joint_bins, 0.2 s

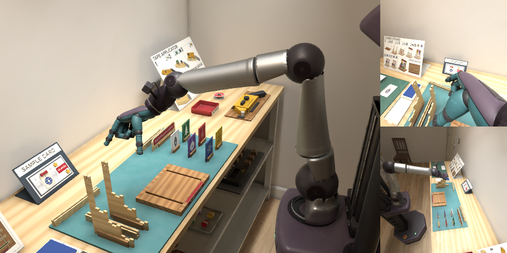R joints 2 12 -1 93 39 36 -4, 610 86 250, 11 56 -82, 98 -19 0, 72, tips 15 -12 123, 16 105 124, 6 44 75, -10 41 66, -22 39 60. Torso joints 567. Base. Camera 160 902 796, 25 -84 -47, -96 -27 -2

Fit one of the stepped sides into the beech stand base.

128 128 128 129 129 128 127 191 128 128 128 128 128 128 128 128 128 128 128 128 128 128 128 114 128 128 128
